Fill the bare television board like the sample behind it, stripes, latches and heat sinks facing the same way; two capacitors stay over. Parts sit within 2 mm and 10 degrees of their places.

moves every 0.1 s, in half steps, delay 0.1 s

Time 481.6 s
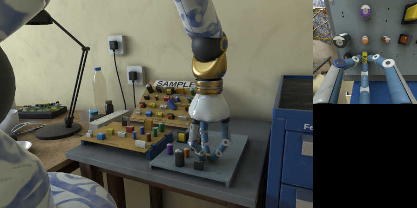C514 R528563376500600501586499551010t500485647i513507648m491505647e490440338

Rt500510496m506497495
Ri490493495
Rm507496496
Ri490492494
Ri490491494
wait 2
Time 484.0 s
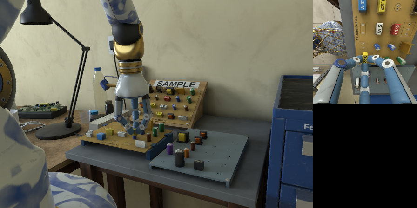C514 R481553399501600501586499551007t500487647i511507647m492505646e465434342

R452516522
R478514510
R492510503
hold
R502502499
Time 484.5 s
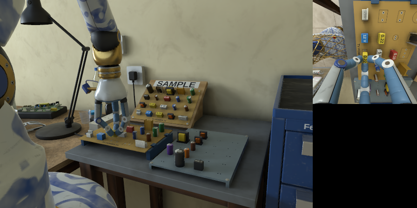C514 R469556404501600501586499551007t500487647i511507647m492505646e461437346

hold
R500500500
Rm508496496
hold
hold
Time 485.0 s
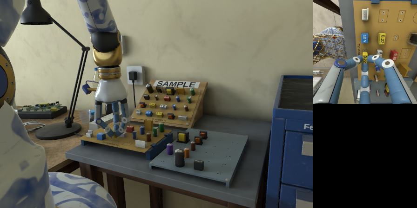C514 R470556404500600501586499551007t500487647i511507647m492505646e461437346

R500502500501500502500
R500506500503500505500
R500508500503500505500
R502508499
R500506500
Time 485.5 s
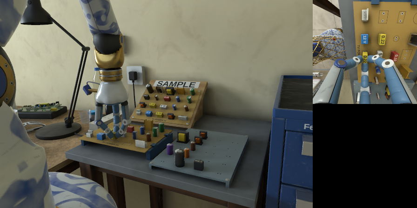C514 R469558404498600503586501551007t500487647i511507647m492505646e462437346

R500506500
R500506500
R500506500
R500504500
R500502500
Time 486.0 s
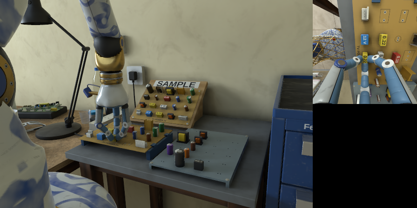C514 R469560404498600503586501551007t500487647i511507647m492505646e463438348

Rt501510495i489488492m507496496
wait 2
Rt500505498i494494497m503498498
Rt500501500i499500500m501500500
Rt500499500i501501500m499501500
Rt500498500i501501500m499501500
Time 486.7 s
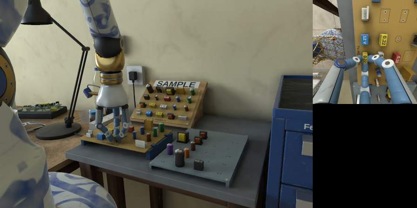C514 R469560404498600503586501551009t500487647i512508648m491505646e463438348

Rt500498499i502500499m498501499
Rt500497500i502501500m498501500
Rt500492499i507503499m492505500
Rt500492500i507504500m490505501
hold
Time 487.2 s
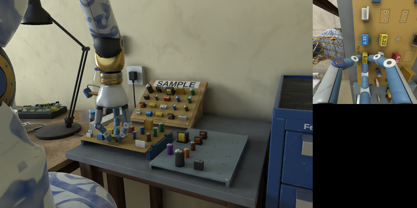C514 R469560405498600503586501551017t500482647i515509647m488507646e463438348

Rt500498500i503501500
Rm498501500
hold
R500496500
R500492500
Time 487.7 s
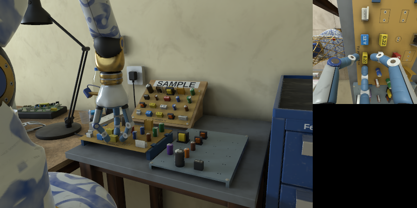C514 R469560404498600503586501551031t500476647i520512647m480511647e463438348

R502484499
R507474496
R522474483
R546480467
R570490454
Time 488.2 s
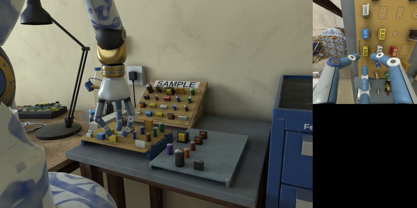C514 R473554402498600503586500551031t500476647i520512647m479511647e463435344

R584496442497500499500
R592498437
R594500435498500497500
R594500435
R594500435
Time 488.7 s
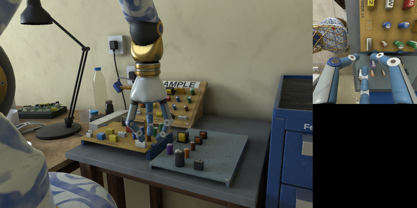C514 R497553385499600502586500551031t500476647i520512647m479511647e472432335

R593502434499502498500
R591504438498502497500
R574510449
R552520463
R532524479
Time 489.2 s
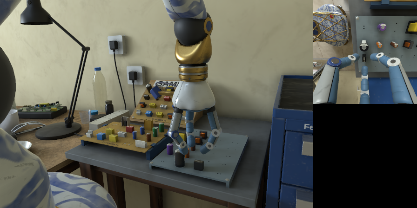C514 R520555369499600501586500551031t500476647i520512647m479511647e482432330

R512518492
R502510499
hold
hold
hold
hold
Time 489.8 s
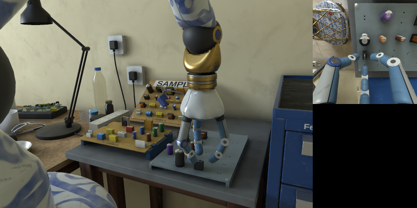C514 R522559367500600501586500551031t500476647i520512647m479511647e485434331

hold
R500510500t500505500i495497500m505498500
R500520500
R500520500t500505500i495497500m505498500
R499514498t500505500i495497500m505497500
R500508500t500505500i495497500m505497500
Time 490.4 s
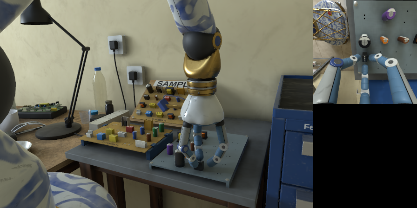C514 R522562367500600501586500551021t500481647i516509647m484510647e487435333

R500502500t500505500i495497500m505497500
Rt500505500i495497500m505497500
Rt500500499i499499499m505497500
Rt500499499m505497499
Rt500505498i494496497m503498498
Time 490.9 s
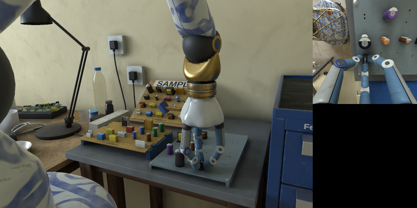C514 R522563367500600501586499551011t500486647i512508648m490506647e487435333

Rt500509497i490494495m506497496
Rt500510497i489493495m506497496
Rm506496496
R500500500m506496496
Ri491492495
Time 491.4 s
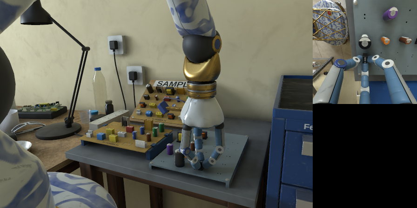C514 R522563367500600501586500551008t500487647i511508647m492505646e487435333

hold
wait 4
R500494500
R500486500i492491494
R500468500
R496452505
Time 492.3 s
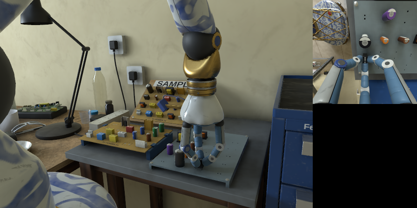C514 R522561367500600501586500551007t500487647i511507647m492505646e486435332

R480444520
R462446540
R442462560
R424478577t500509495i491490494m507496496
R418490586i490490494
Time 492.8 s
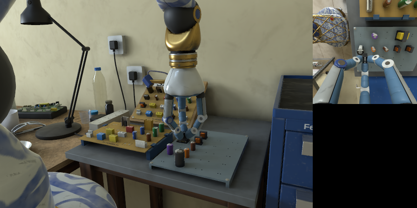C514 R512548378500600501586499550007t500487647i511507647m492505646e477430329

R416498587
R414500588500498500500
R414500588t500510495i490489493m508495495
R416500587i489489493m509495495
R416500584
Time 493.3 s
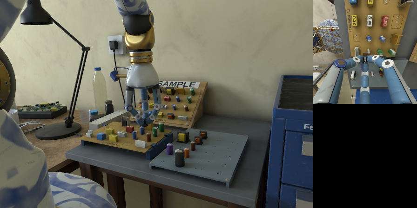C514 R489547402501600500586499551007t500487647i511507647m492505646e469434340

R416500587i489489493
R416502587
R418508583
R425516579
R443530559
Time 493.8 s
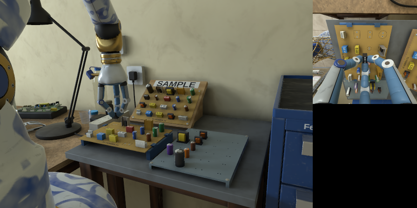C514 R466548426501600500586499551007t500487647i511507647m492505646e460444355

R465538538
R483532518
R494520506m507495496
R502508499501502502500
hold
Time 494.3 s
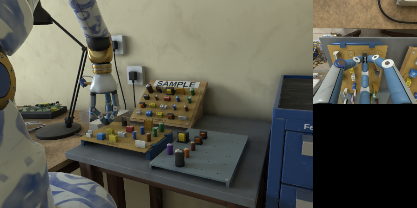C514 R459556434501600500586499551007t500487647i511507647m492505646e456453363

hold
hold
R500500500
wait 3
R500504500502500503500
R500508500503502505500
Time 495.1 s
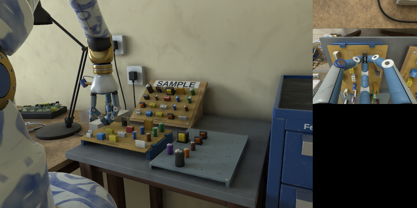C514 R459556433500600501586500551007t500487647i511507647m492505646e456453363

R500508500502502503500
R500506500501500502500t501511495i489488493m507496496
R500506500
R502506499
R500506500
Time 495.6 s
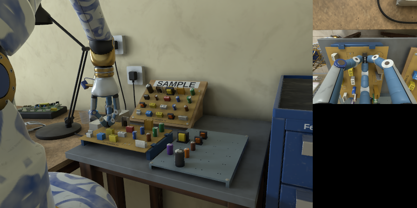C514 R459558434498600502586501550007t500487647i511507647m492505646e458453363

R500506500
hold
hold
Rt501511495m506496497
hold
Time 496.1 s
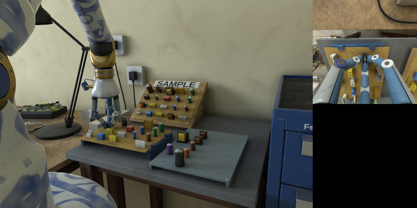C514 R459559434498600502586501550007t500487647i511507647m492505646e458454363

Rt501509496i491491495m504497498
Rt500503499i497497499m502499499
Rt500499500i501500500m500500499
Rt500499500i501500500m499501500
Rt500498499i502501499m498501499
Rt500498500m498501500
Rt500494500i506503499m494503500
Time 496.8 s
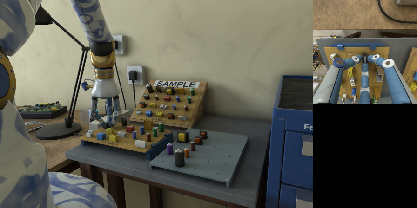C514 R459559434498600502586501550012t500484647i513508648m490506646e458454363

Rt500490500i509505500m489506501
Rt500487500i512506500m486508501
Rt500491500
hold
hold
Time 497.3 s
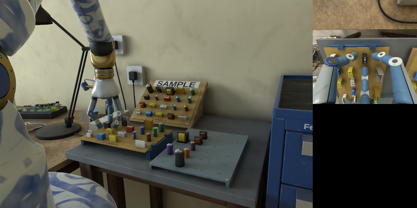C514 R459559434498600502586501550040t500471647i525514647m476514647e458454363

hold
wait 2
R502494499
R505484497
R522470490500494500500
R543460481500488500500
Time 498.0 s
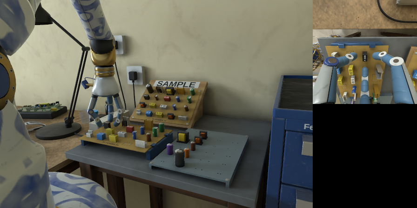C514 R460557433498600502586501551043t500470647i526515647m475515647e458453363

R571458470499480498500
R598464459499474498500
R612478455499472498500
R613490454498472497500
R611496453498472497500
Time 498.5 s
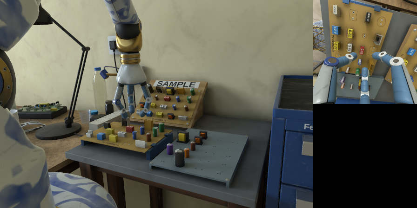C514 R484548423498600502573500568043t500470647i526515647m475515647e469445354

R611502453499470498500
R611508453499472498500
R603518456499474498500
R574530468499480498500
R549538480499486498500
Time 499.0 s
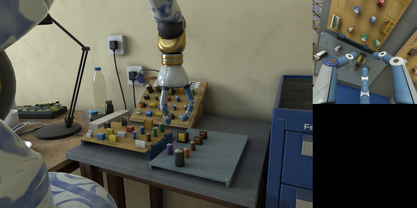C514 R513551410499600501553500585043t500470647i526515647m475515647e483444348

R525530491
R508518497
R500508500
hold
hold
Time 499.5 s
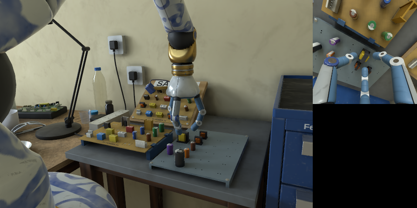C514 R517557408500600500549500587043t500470647i526515647m475515647e488448349

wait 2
R499510498t500506500i495497500m505497500
R497520499
R498520501t500506499i494497499m505497499
R500514500t500506499i494497499m506497499
R500508500t500506500i495497500m505497500
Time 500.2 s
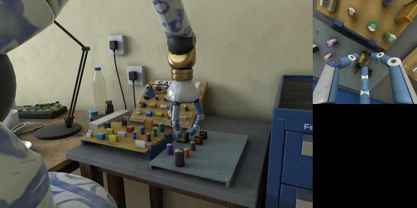C514 R517561408500600500549500587031t500477647i521512647m480512647e488449350

Ri496498500
R500500500t500501499i499499499m501499499
Rt500504498i495497497m506497497
Rt500507496i491494495m510494494
Rt500509496i490494495m510493494
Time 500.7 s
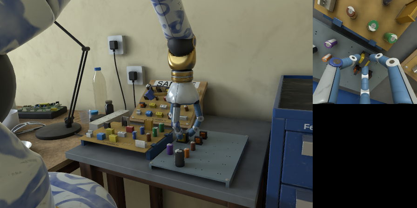C514 R517561408500600500549500587024t500480647i517510646m483511646e489449351

Rm509493495
hold
Ri492494496
R500498500
R500492500
R500484500
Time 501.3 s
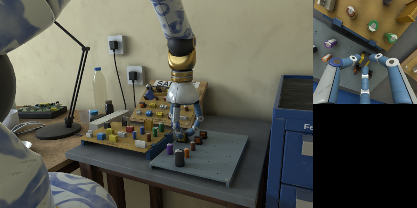C514 R517561408500600500549500587022t500480646i517510646m484510646e489449351

R500468500
R495452503
R477440515
R453440531
R427454549
